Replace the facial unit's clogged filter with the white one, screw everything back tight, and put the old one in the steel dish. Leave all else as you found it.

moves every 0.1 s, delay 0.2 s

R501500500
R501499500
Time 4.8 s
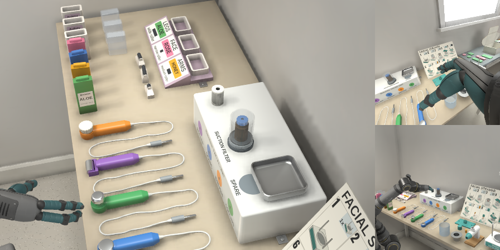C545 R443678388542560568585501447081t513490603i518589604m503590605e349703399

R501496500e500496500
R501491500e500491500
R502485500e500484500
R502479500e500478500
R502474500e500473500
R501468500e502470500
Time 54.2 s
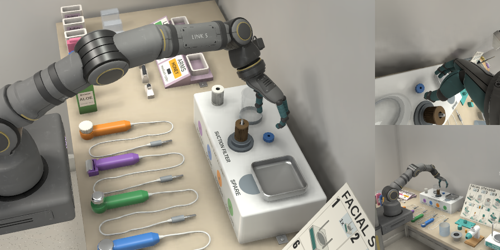C545 R544717480506600504569498427051t513508605i518571606m503571606e455656456

R447499489519531469500
R456509492517529471500
R468518494514524476500
R486528498509517484500e497502522
R501533501506510491500e501510535
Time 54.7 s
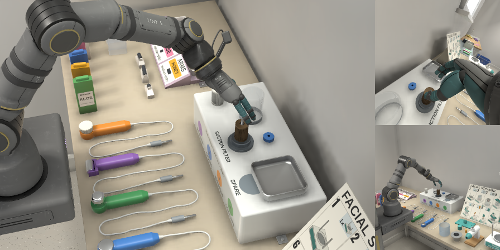C545 R526712477550585515533497406051t513508605i518571606m503571606e436636454

R511533503e503515543
R514529503e502517542
R512519502e502513530
hold
hold
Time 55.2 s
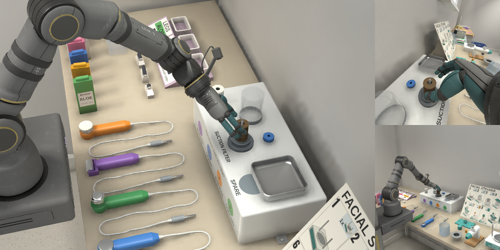C545 R527724478560579514522501402051t513508605i518571606m503571606e437641467

hold
hold
hold
Rt500503500i500498500m500497500
Rt500505500i500496500m500495500
Rt500505500m500495500
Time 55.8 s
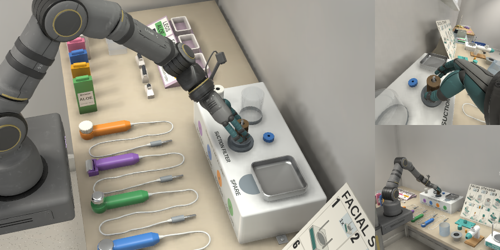C545 R528725478561578514522500402051t513508605i518571606m503571606e437642469

Rt500505500i500496500m500494500
Rt500504500i500495500m500494500
Rt500504500i500495500m500494500
Rt500504500i500494500m500494500
Rt500504500i500494500m500494500
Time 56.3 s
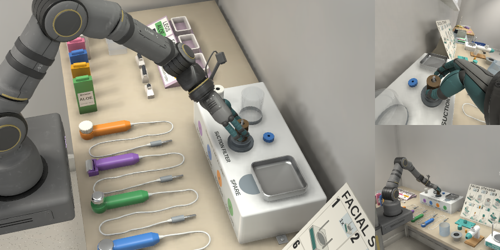C545 R528725478561578514522500402036t513515605i518564606m504562606e437642469

Rt500505500i500493500m500494500
Rt500505500i500493500m500494500
Rt500500499i500493500m500499500
Rt500504499i500497499m500498499
Rt501511498i499495498m500497498
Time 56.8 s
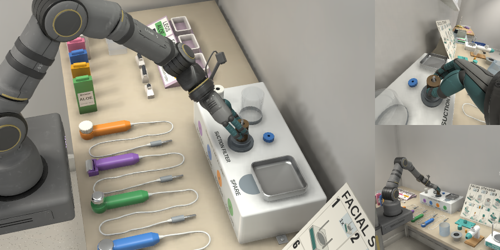C545 R528725478561578514522500402027t513517605i518557606m504556606e437642469

Rt501515497i499494497m500496498
R500498500t501512498i499495499
R500489500i500494499
R500477500
R500464499i500493498
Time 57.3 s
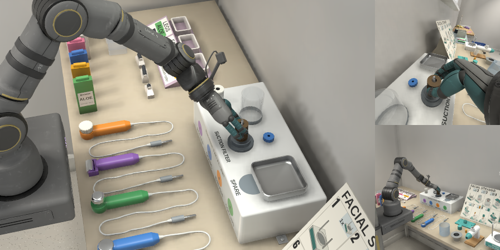C545 R528725478561578514522500402026t513518604i518557606m503556605e437641469

R501454499
R502449497
R505451492500501500500
R514468479500505499500
R524488464500508499500
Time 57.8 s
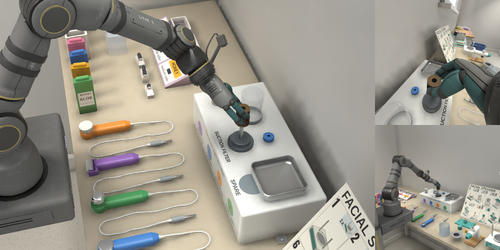C545 R528711478561578514522501402025t513518605i518556605m503556605e433637466

R532504453500511499500
R535513447500512499500
R535516445500512499500
R534516447499511498500
R530514454499510499500
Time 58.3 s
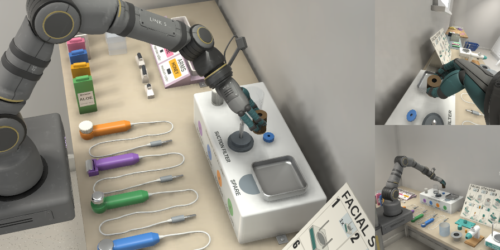C545 R538708464562578507511500401025t513518605i518556605m503556605e436638463

R524511463500508499500
R515507476
R508503486500503499500
R503501494
hold
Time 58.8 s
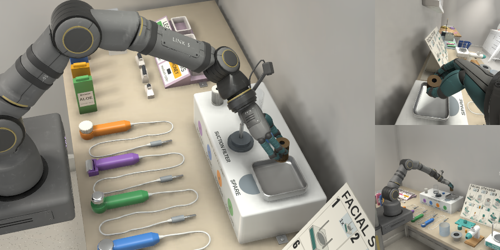C545 R547713449564577500500500400025t513518605i518556605m503556605e445645462

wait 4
R500500500
hold
hold
R500513500
R500527500
R500541500
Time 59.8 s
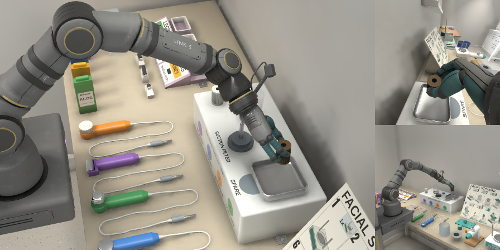C545 R548713448564577499499500400025t513518605i518556605m503556605e446646462

R500545500
R499539499
R499529499e509513502
R499518500
hold
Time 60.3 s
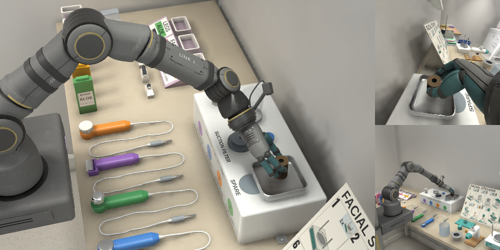C545 R548727448564577499499499400025t513518605i518556605m503556605e450651464

hold
R500501499
Rt499511497
hold
Rt499509498i500495498m500497499
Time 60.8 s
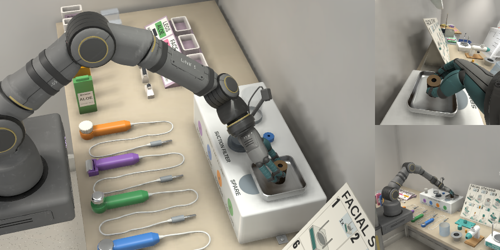C545 R548730449564577499499500400025t513518605i518556605m503556605e451653464

R501500499500499500500t500503500i500498500m500499500
R501500499500498500500t501499500i500501500m500501500
R501500499500497500500t501499500i500501500m500501500
R500500499500497500500t500498500i500502500m500502500
R500500499500497500500t500498500i500503500m500503500
